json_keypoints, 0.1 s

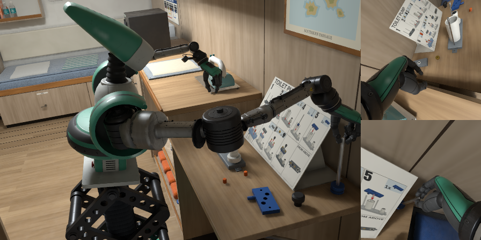R 709 -294 1001, 0 0 -100, 98 -17 0, 7, tips 15 34 125, 24 56 126, 6 57 125, -10 40 66, -21 39 60. L 493 379 974, -1 -1 -100, -64 77 0, 11, tips 15 -28 124, 15 -66 126, 6 -44 74, -10 -40 66, -22 -39 60. Base. Camera 65 -1104 1550, 15 89 -42, 97 -21 -10
{"right": {"points": [708.8, -293.3, 1120.9, 695.2, -291.5, 1000.9, 721.9, -296.2, 1000.9], "thumb": [15.0, 34.5, 124.6], "index": [23.9, 56.2, 125.9], "middle": [6.4, 57.0, 125.2], "ring": [-9.6, 40.1, 66.0], "little": [-21.4, 39.3, 59.5]}, "left": {"points": [493.8, 379.4, 1093.8, 482.9, 390.8, 973.8, 502.9, 366.6, 973.8], "thumb": [15.4, -28.1, 124.2], "index": [15.3, -65.6, 125.6], "middle": [6.4, -43.6, 74.2], "ring": [-9.9, -40.2, 66.0], "little": [-21.5, -38.9, 59.8]}, "base": [0.0, 0.0, 0.000]}

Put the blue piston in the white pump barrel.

{"right": {"points": [709.0, -293.3, 1120.4, 697.7, -291.9, 1000.4, 720.0, -295.8, 1000.4], "thumb": [15.0, 34.0, 124.1], "index": [23.8, 52.7, 125.4], "middle": [6.4, 52.0, 125.2], "ring": [-9.7, 40.1, 66.0], "little": [-21.2, 39.3, 59.6]}, "left": {"points": [493.8, 379.3, 1093.8, 482.8, 390.9, 973.8, 503.1, 366.4, 973.8], "thumb": [15.3, -28.0, 124.2], "index": [15.7, -65.3, 125.5], "middle": [6.3, -43.7, 74.4], "ring": [-10.0, -40.3, 65.4], "little": [-21.3, -38.8, 59.8]}}
